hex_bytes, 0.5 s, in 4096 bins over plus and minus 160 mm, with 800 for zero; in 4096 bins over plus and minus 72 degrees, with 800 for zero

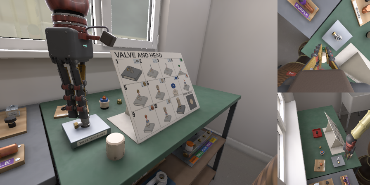R -142 144 290, 0 100 0, 8 0 100, 11. Base. Camera 1046, 1 31 95, 100 -4 0

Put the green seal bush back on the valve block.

94FB207BB800800800FF5800800800
